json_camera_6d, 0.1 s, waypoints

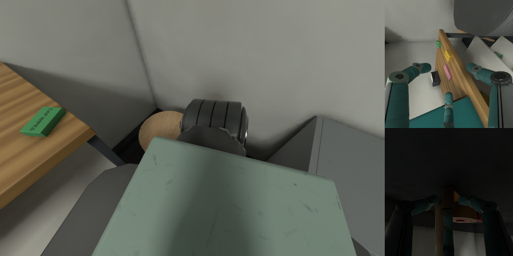R 33 240 1052, -8 1 100, -96 -28 -7, 42, tips 0 -31 146, 25 15 146, -23 12 145. L -355 241 6, 1 -49 87, 50 76 42, 79, tips 0 48 147, 41 -23 146, -41 -24 147. Base. Head -75 54. Camera 1047, 0 -58 -81
{"right": {"position": [0.033, 0.240, 1.052], "rotation": [-0.282, 0.959, -0.033, -0.956, -0.284, -0.070], "gripper": 0.042, "thumb": [0.000, -0.031, 0.146], "index": [0.025, 0.015, 0.146], "middle": [-0.023, 0.012, 0.145]}, "left": {"position": [-0.355, 0.241, 0.006], "rotation": [0.867, -0.428, -0.253, 0.498, 0.757, 0.423], "gripper": 0.079, "thumb": [0.000, 0.048, 0.147], "index": [0.041, -0.023, 0.146], "middle": [-0.041, -0.024, 0.147]}, "base": [0.000, 0.000, 0.000], "head": [-1.301, 0.951]}

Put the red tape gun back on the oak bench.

{"right": {"position": [0.035, 0.232, 1.058], "rotation": [-0.361, 0.931, -0.055, -0.924, -0.365, -0.110], "gripper": 0.051, "thumb": [0.000, -0.032, 0.146], "index": [0.028, 0.017, 0.146], "middle": [-0.030, 0.017, 0.146]}, "left": {"position": [-0.354, 0.241, 0.005], "rotation": [0.867, -0.429, -0.253, 0.498, 0.757, 0.423], "gripper": 0.080, "thumb": [0.000, 0.048, 0.147], "index": [0.041, -0.023, 0.146], "middle": [-0.041, -0.023, 0.147]}, "base": [0.000, 0.000, 0.000], "head": [-1.289, 0.948]}
